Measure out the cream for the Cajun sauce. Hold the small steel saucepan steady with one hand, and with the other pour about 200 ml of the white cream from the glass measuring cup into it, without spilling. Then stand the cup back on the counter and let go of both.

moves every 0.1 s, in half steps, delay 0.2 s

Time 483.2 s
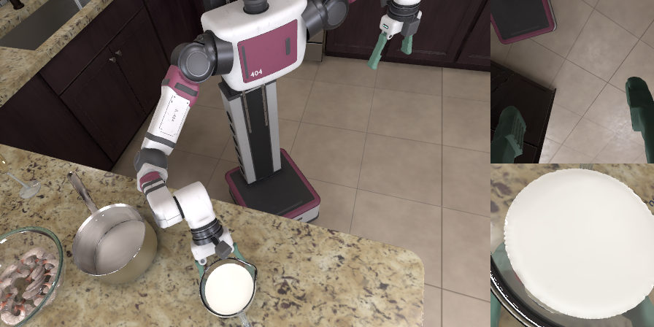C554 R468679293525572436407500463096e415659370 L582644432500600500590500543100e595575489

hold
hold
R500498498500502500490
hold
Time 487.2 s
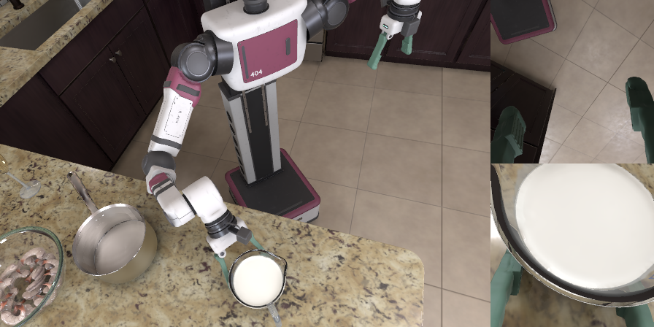C554 R480679299539572443417500444086e419662370 L582644432500600500590500543100e595575489

hold
hold
hold
hold
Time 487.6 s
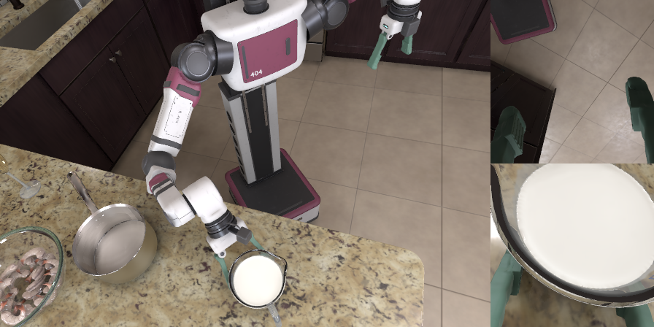C554 R480679299539572443417500444086e419662370 L582644432500600500590500543100e595575489

hold
hold
R500498498500496500500
R501498494500492500500
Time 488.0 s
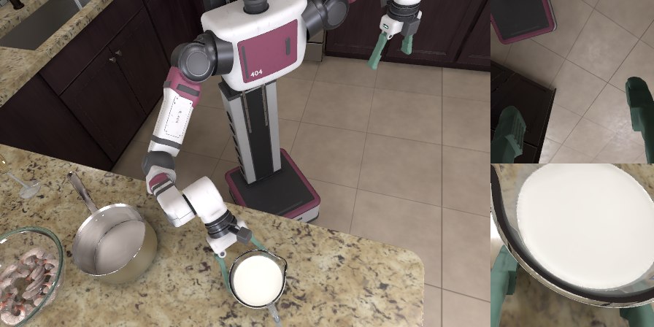C554 R480679299539572443417500444095e420662370 L582644432500600500590500543100e595575489

R504500489500486500500
R505500485498480500500
R516500489498474500500
R533500496500468500500
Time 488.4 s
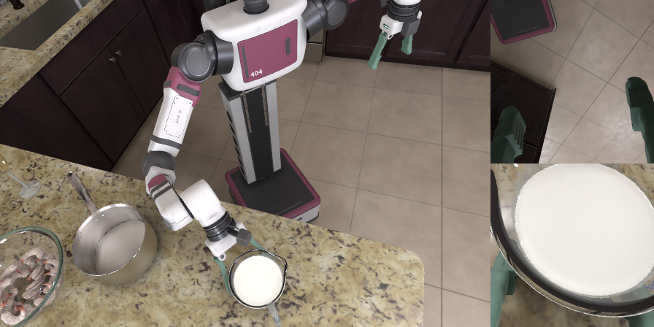C554 R481679298543572446421500438095e420661369 L582644432500600500590500543100e595575489

R546498505500464500500
R555498513500462500500
R559498520500460500500
R561498524498460500500
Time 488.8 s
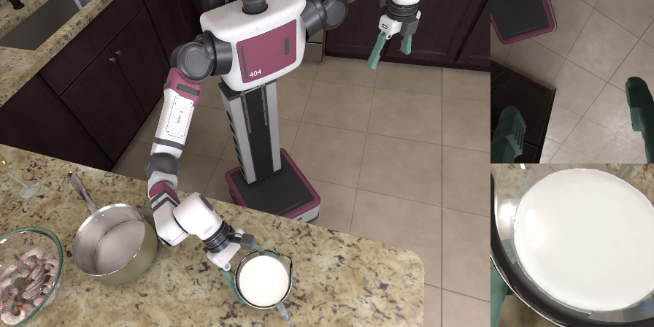C554 R485679297554572456437500422096e424660366 L581644432500600500590500543100e595575489

R556498527498460500500
R549496530500460500500
R545494531500462500500
R539496532500464500500
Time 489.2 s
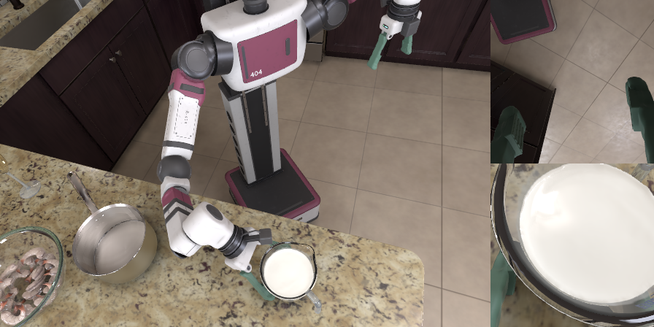C554 R496680300564572471459500409096e433660363 L582644432500600500590500543100e595575489

R532496533500468500500
R529496530498474500500
R520498522498482502500
R513496517500488502500
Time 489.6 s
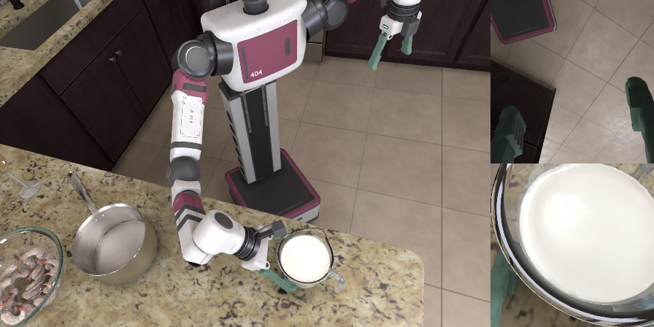C554 R505679306569572492488501401096e440658360 L582644432500600500590500543100e595575489

R508496512500492500500
R506498509
hold
hold
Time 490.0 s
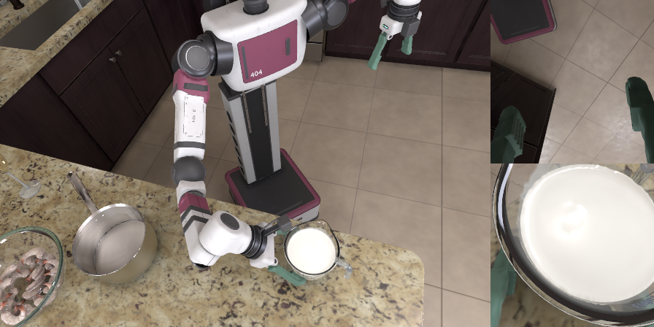C554 R508679309569572498498500400095e443658360 L582644432500600500590500543100e595575489

hold
hold
L500500502500500500460
R503498507500494500500 L500500502500500500460
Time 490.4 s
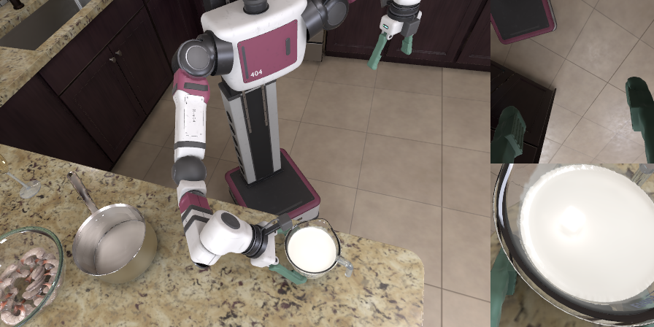C554 R508679309570572499498500400095e443658360 L582644432500600500590500543100e595575489

R506498509500490500500 L502500502500500500460
R510498512500486500500
R514498513500484500500 L502500502500500500460
R512498512500486500500 L500500502497496504460
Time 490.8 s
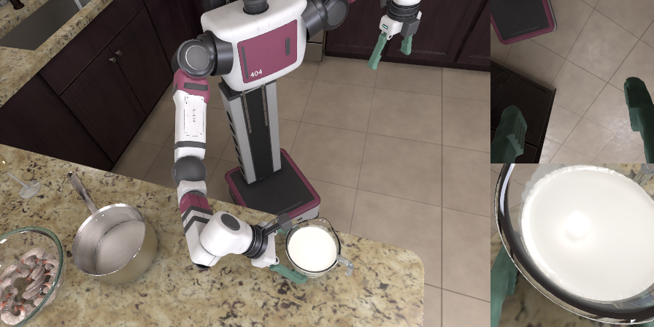C554 R509679310570572501502500400096e444657359 L582644432500600500590500543094e595575489

R508496512500488500504 L498502500497490507460
R497490507 L498502498496484511460
R483480503 L496504497495480515464
R464470497 L495504495496476520500
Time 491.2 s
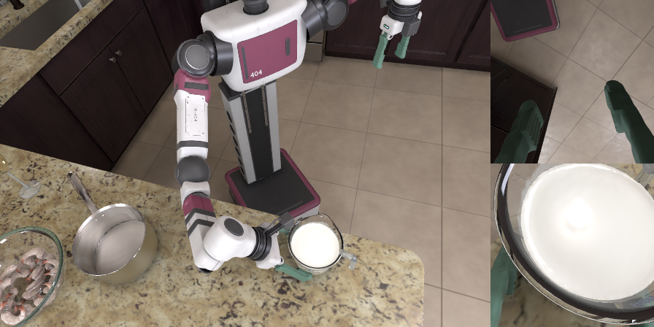C554 R510679311569572508511500401096e446656358 L581644432497600499589503546060e596577489

R449462492500500502460 L493504493495472524500
R441460489500504502460 L492506488495472524500
R440460486502508502460 L492506486497472524500
R436462484503520505500 L493506484497472524500e535588497
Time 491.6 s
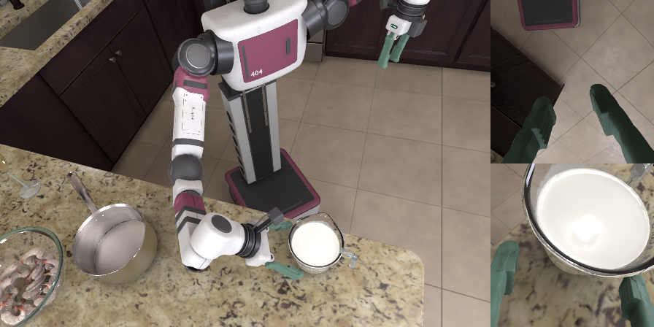C554 R503673311569572508512500401100e441653357 L581645431483598494577517561032e604589492

R434466483505530507500 L494508480497472524500e521560498
R438470486505534507460 L494510477497472524500e513548496
R439472490504534509460 L492508476499472524500e514556492
R444474495504534509463 L494508470497474524500
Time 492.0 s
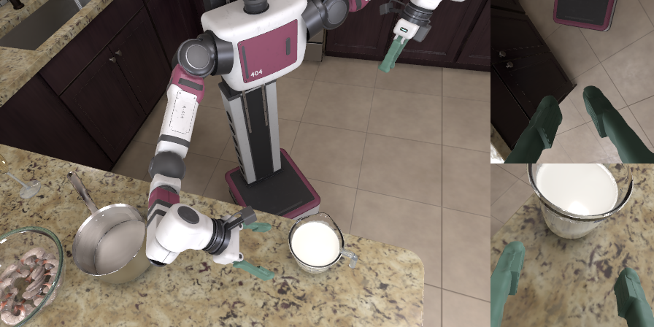C554 R489664307567574500497502400086e430648357 L579647427467593486558532575024e610604492

R449480498502534509500 L495512464497474524500
R455484501502534509500 L494514456499472524500
R458486504504536509500 L491514449499472524500
R460488505504536509500 L489514443499472524500
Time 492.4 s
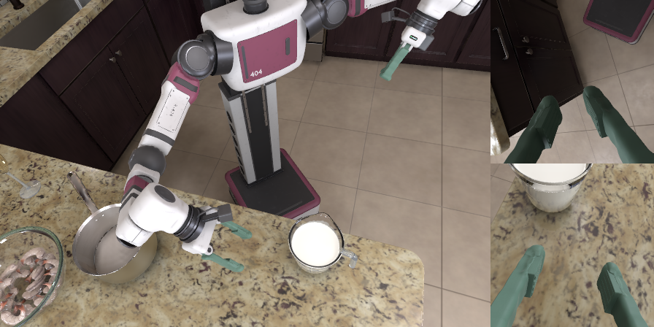C554 R476659306560579485471504404050e419645360 L578649420454585477534541585024e614621488

R460488505502534509500 L487514438499472524500
R460486505502534509500 L485516430497472524500
R461486503502534509500 L483518421497472524500
R461488503500534508500 L482518415499472524500
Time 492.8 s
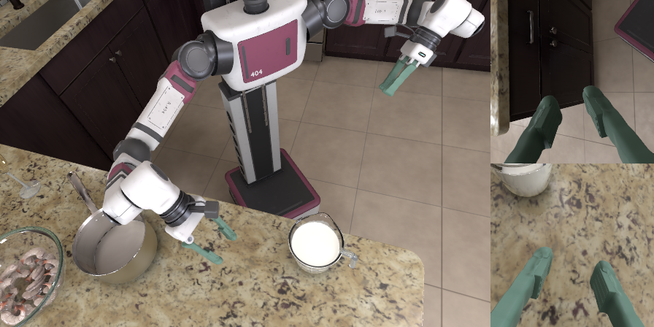C554 R467656308548583472446503416040e410641364 L575652408444576466506545589024e613641477

R459486502501536506500 L479516410499472524500
R455486501503536507500 L474516405497472524500
R453488503503536507500 L472516403497472524500
R450490505503536507500 L470514401499470524500
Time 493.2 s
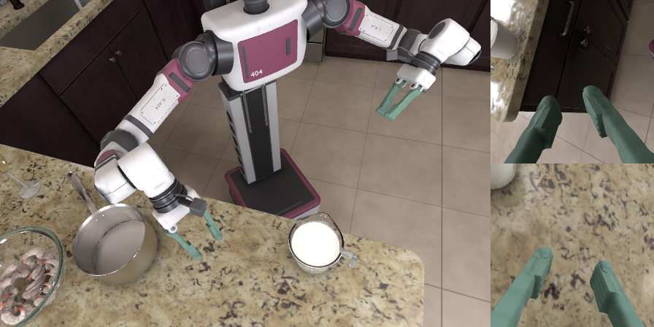C554 R458653308534586461425500434040e404635367 L571656389439564454479543588024e607658461

R450492505503534507500 L471514399500470522500
R448494506503534507500 L471514399502470523500
R447498508503536505500 L470512401502470523500
R449500511503536505500 L470510403500470522500
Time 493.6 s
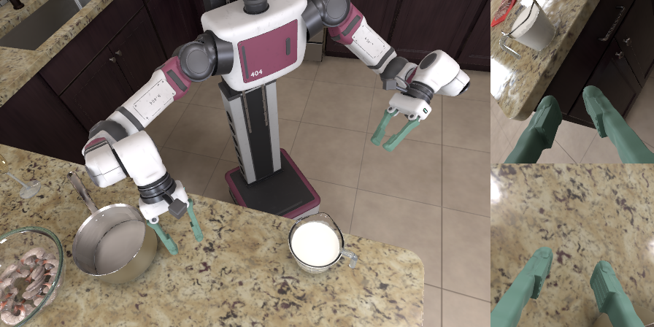C554 R447650309518588455410496457040e399630370 L563660367439553441453536580024e595668445

R449502512503534507500 L472510403502470523500
R448504514502534509500 L473510407502470523500
R448506514502536509500 L471512409502468523500
R450506517501534506500 L470512413502468521500
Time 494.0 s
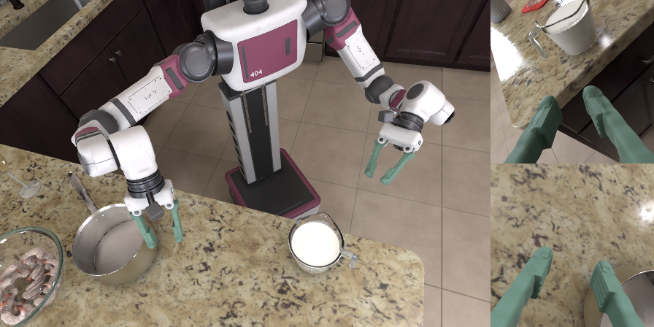C554 R436650311502589454402493483040e395624374 L556662345444543429431523569024e581673432

R452506517501532506500 L467510416500470520500
R458506516501528506500 L469508429501474518500
R467504514499524506500 L473508442499478514500
R478502510499518506500 L481508460500484510500
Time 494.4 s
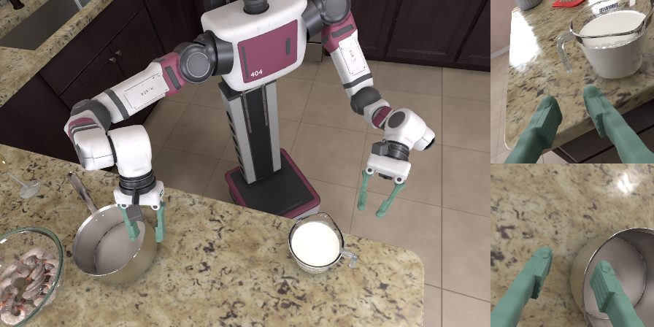C554 R425652315485589457401488509040e392620378 L548665325454536419415508552024e568673422

R486502508499510504500 L488504475499490506500
R493500505 L496502487500494502500
hold
hold
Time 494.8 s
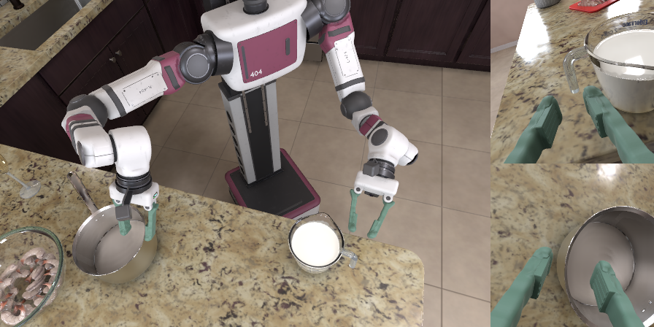C554 R419653317476588459404485523040e390617380 L542666315461533414409500541024e561671418

R502500500
hold
R500502500 L500500500500500500496
R498510498 L499502494
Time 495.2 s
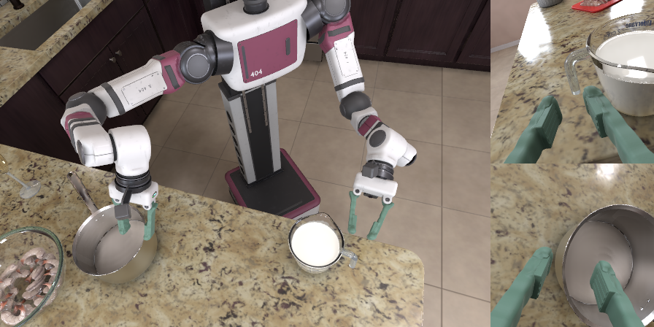C554 R419652318476588459404484523040e390617380 L542666315462533414409500540024e561671417

R498520498 L495506485500504500500
R497532493 L490510476500506500500
R496540491 L488512469500506500500
R495542493500498500500 L486510465500506500500
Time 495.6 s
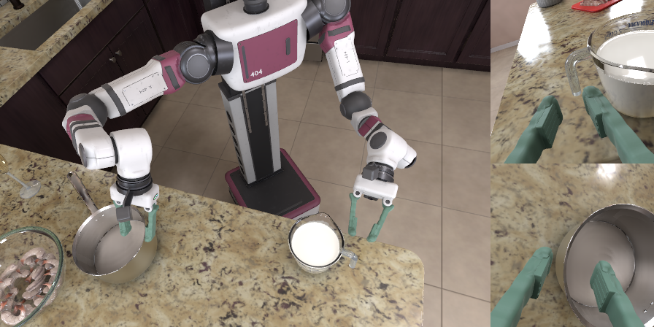C554 R419655317476588459404484523040e390618380 L541667313461533414409500542020e561670416

R497538493 L486508467500506500500
R499528496 L487504471
R498518498 L487502473
L487500475
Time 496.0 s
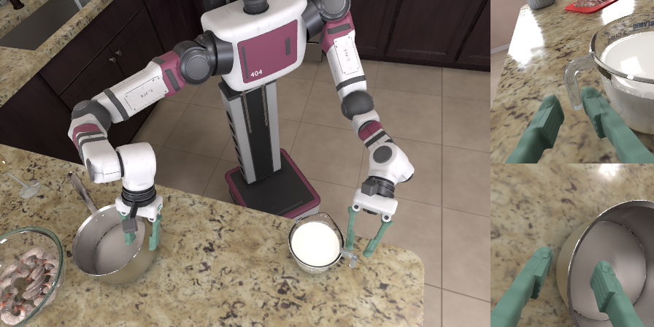C554 R418664315476588459404484522040e390624380 L538669306456533416411500546020e560664410

L488498477
L491500482
R502500500500500500460 L494500489
L496496497
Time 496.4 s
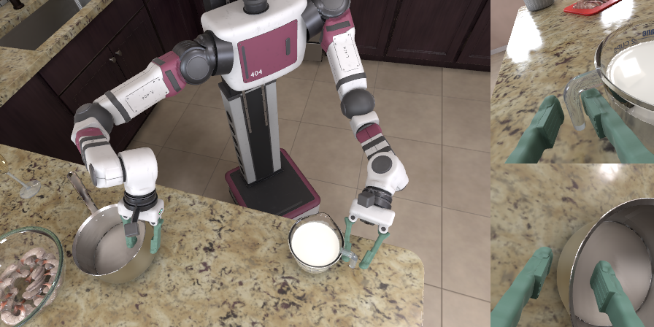C554 R417666315476588459404484522040e390626381 L536670301456533416411500546020e557657405

L498496502
R500498502
hold
hold
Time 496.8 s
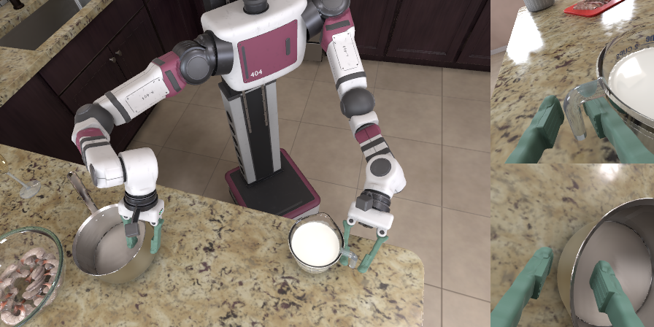C554 R418666315476588459404484522037e390626380 L534669299456533416411500546020e557656404

L500500500500500500480
R500500500
hold
hold
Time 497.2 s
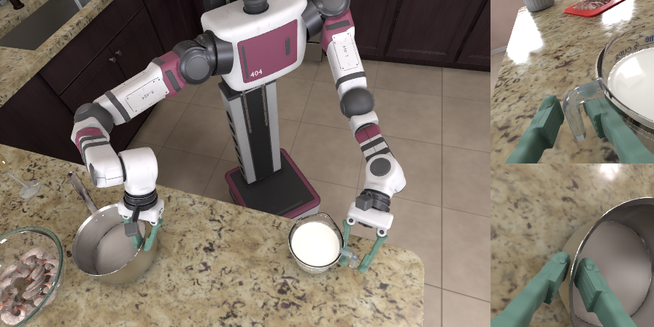C554 R417666315476588459404484522005e390625381 L534669299456533416411500546020e557656404

hold
hold
hold
L502498500500500502500
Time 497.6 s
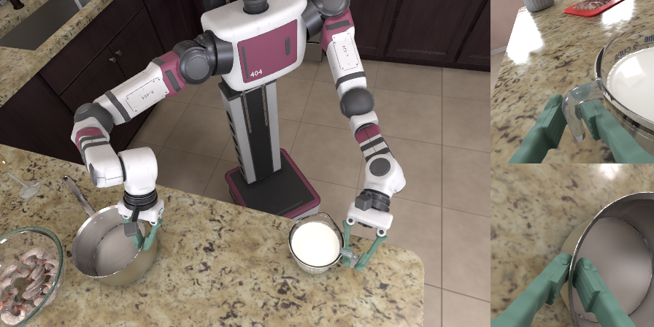C554 R417666315476588459404485523002e390626381 L534669299456533416411500546008e557656404

hold
hold
hold
hold
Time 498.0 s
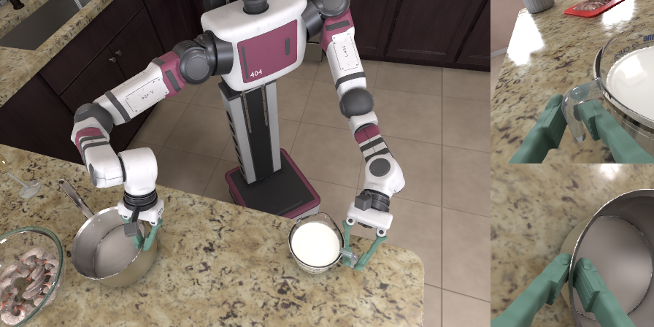C554 R417666315476588459404485523002e390626381 L534669299456532416411501546006e557656404

L502494500503500505500
L500490500503500507500
L500482502502500509500
L499474504504500509500
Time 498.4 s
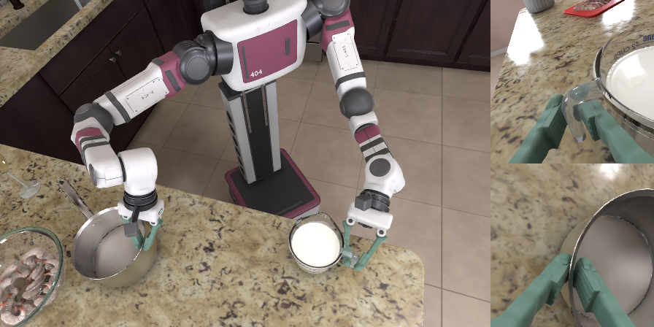C554 R417666315476588459404485523002e390626381 L534669298456533416411501546006e557656404

L499470504504500509500
L499468504504500509500
L499474504
L500482502503500507500
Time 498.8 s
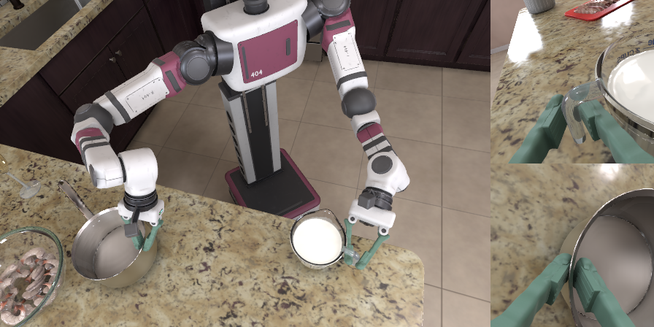C554 R418666315476588459404485523002e390625381 L534666298456533417411498546006e557655404

hold
hold
hold
L499494504503500507500
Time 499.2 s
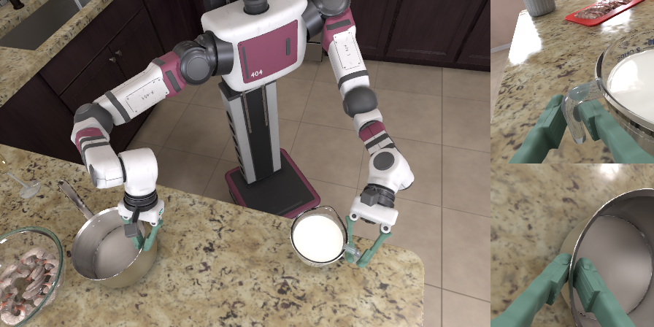C554 R418666315476588459404485523002e390625381 L534663298455533417411496546006e558654403

hold
R501500504500498500500
R505500505500494500500 L499492504
R513500507500492500500 L499490504501500504500
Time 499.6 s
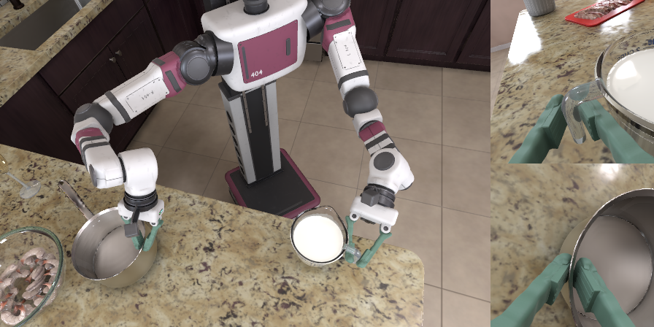C554 R418666315476588459404485523002e390625381 L534663298455533417411495546006e558654403

R524500511500488502500 L500484502
R538500515500482500500 L498480500499500504500
R549500520500476500500 L498474500500498502500
R558500526500472500500 L498470500500498502500
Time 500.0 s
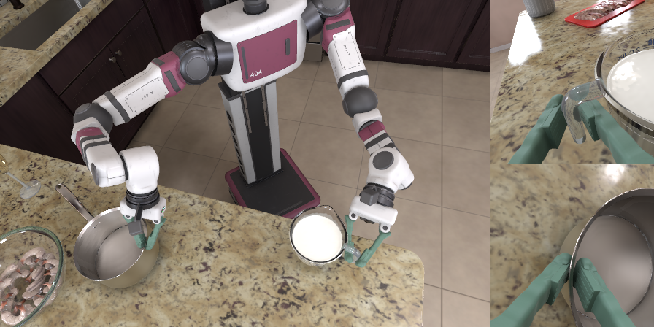C554 R420666316479588457403484517002e390625381 L534662298455533417411495546006e558653403

R564498529500468500500 L496466499499500504500
R566498529500464500500 L496464497498500502500
R566498527500464500500 L496464497
R566498527500464500500 L496462499499498504500
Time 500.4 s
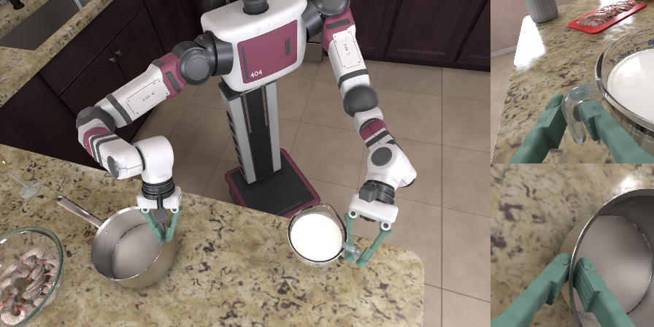C554 R432666320488588454401484496002e391628380 L533657297456531416411498546006e558652402

R564498527500464500500 L496462499
R560498528500464500500 L496466499501500504500
R558498526500464500500 L496468499
R557498523498464500500 L496470499
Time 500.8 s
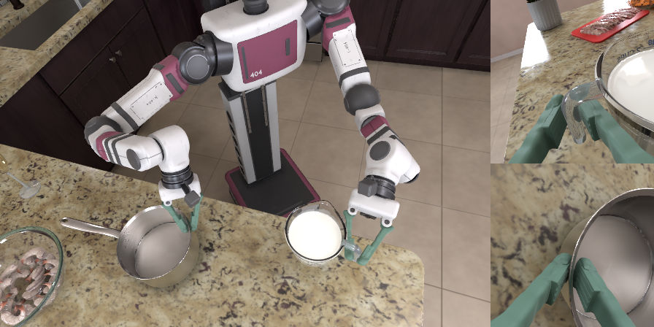C554 R446666325501588453406484469002e394634377 L532650295457530415411500545006e558648400

R557498523498462500500 L498472500
R555498523500464500500 L500478502
R553498522500464500500 L499482504501500504500
R551498520500464500500 L499486504
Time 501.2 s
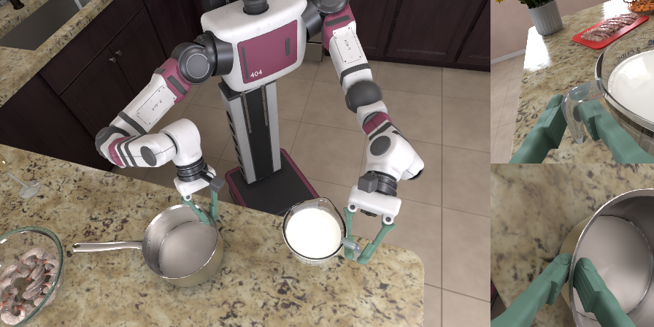C554 R458666329514588455419484444002e399640373 L531644294457531415411500545006e558644399

R551496518498464500500
R550496516498464500500 L501494504
R550496516498462500500
R548496515498462500500
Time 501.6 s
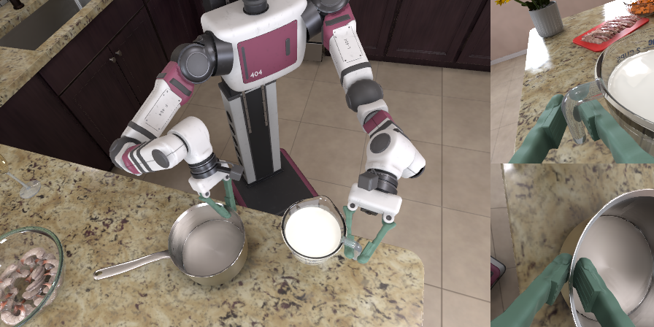C554 R470666333526588461437485424002e406647370 L530642294458530415411500545006e558643398

R546496513498464500500
R543496510498466500500
R539496508498468500500
R533496506498472500500
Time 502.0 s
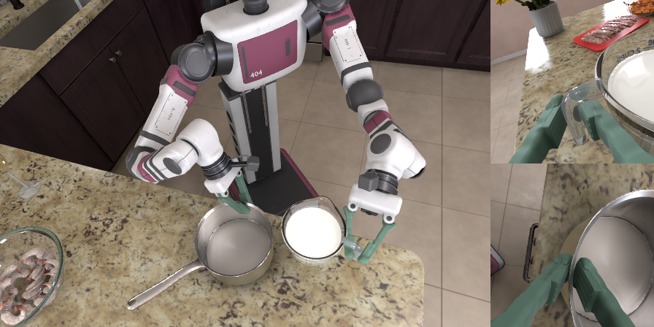C554 R480667335536588470460485409002e415653367 L531642294458530415411500545006e558643398

R527496507498478500500
R521496506498482500500
R515496505498486500500
R509496504498492500500
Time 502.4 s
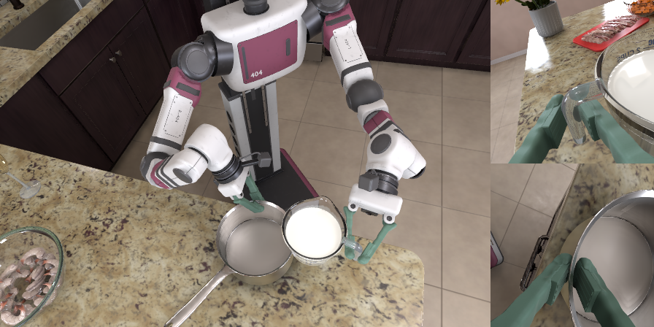C554 R488667336541588478480485403002e422656364 L531642294457530415411500545006e558643398

R503496505498496500500
hold
hold
hold
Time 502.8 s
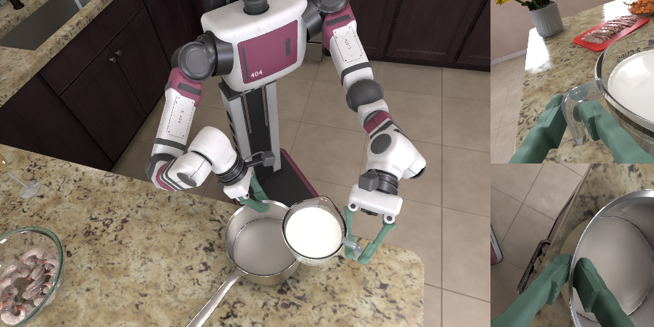C554 R490667336543588481486485402002e425657364 L531642294457530415411500545006e558643398

hold
R501494506 L500492508
R500492508 L500490510
hold
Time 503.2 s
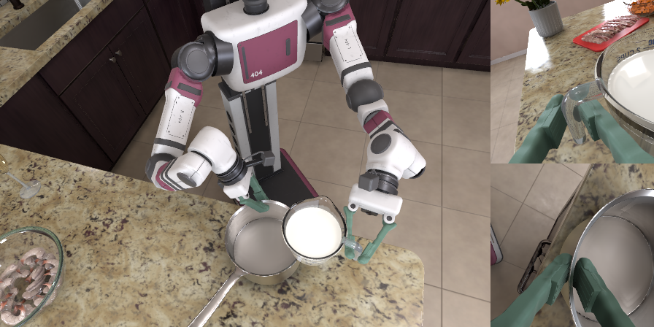C554 R490667336543588481486485402002e425657364 L531642294457530415411500545006e558643398

hold
hold
L501484504498500500500
L503478505495500495500
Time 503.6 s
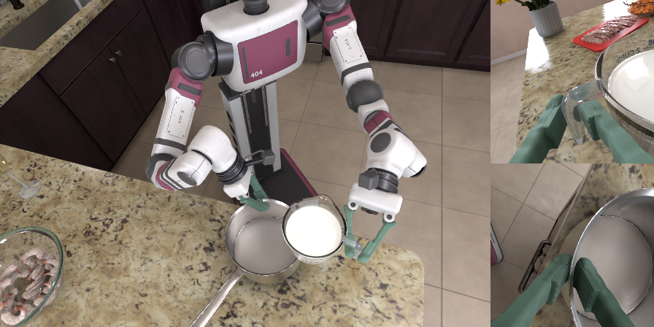C554 R490666336543588481487485402002e425657364 L531642294457530415411500545006e558644399

L506472503494498491500
L506470501492498488500
L504468501490498486500
L504468503489498484500
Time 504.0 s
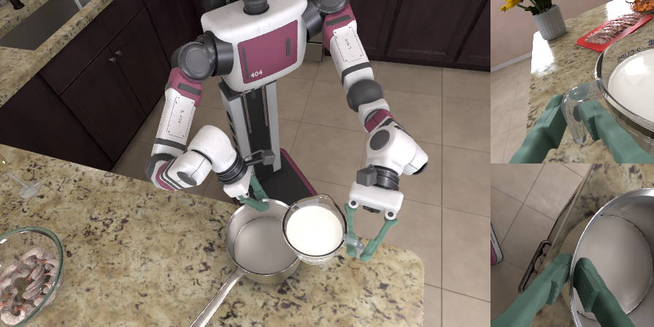C554 R490666336543588481486485402002e425657364 L531639294460530413411509544006e558643398

L501476504489498484500
L501486504489500486500
L499494506492500488500
L497494507496498491500
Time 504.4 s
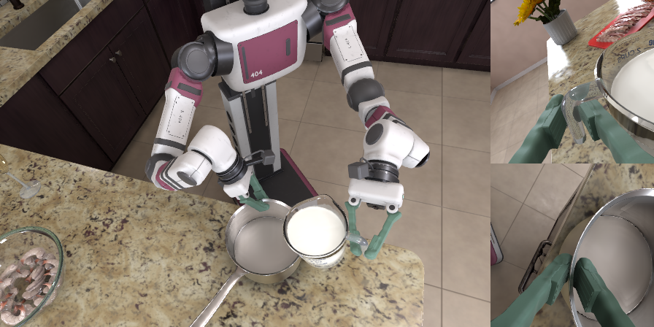C554 R490666336543588481486485402002e425657364 L532634293466527410413527541005e558642398

L495494507495500493500
L495494507495500495500
L497494507497500493500
L497492507497500493500
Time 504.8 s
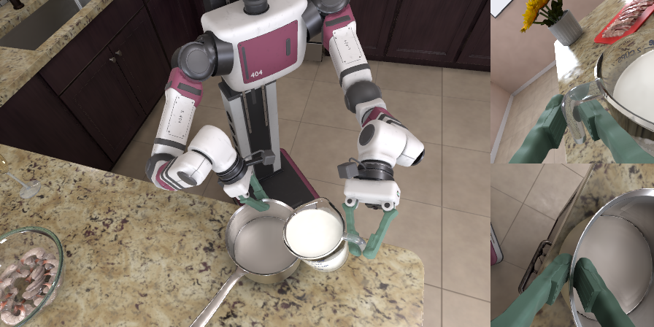C554 R490666336543588481486485402002e425657364 L532635293469525408416539539005e557645399

L496490509497500493500
L494490509497500495500
L495490507495500495500
L495490507495500493500
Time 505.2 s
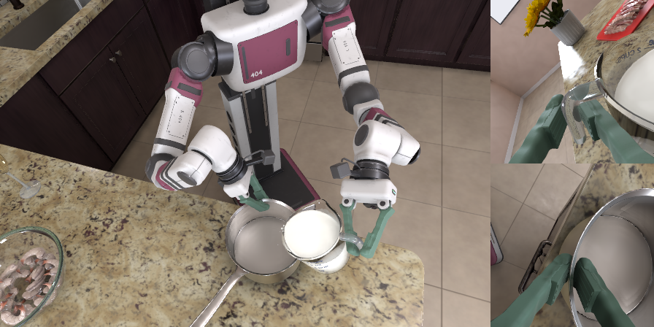C554 R490666336543588481486485402002e425657364 L531634294472524407420547537005e556646399

L494490509497502493500
L494490509497502493500
L494488509495500493500
L494488509495500493500
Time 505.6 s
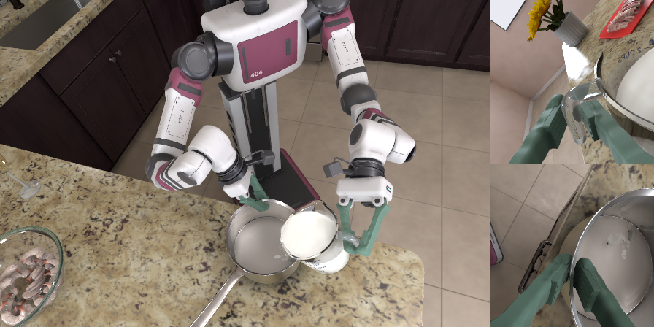C554 R490666336543588481486485402002e425657364 L530634294473523406424554535005e555647399

L494490509497500493500
L493488507495500493500
L492488509495500493500
L492488509495500493500
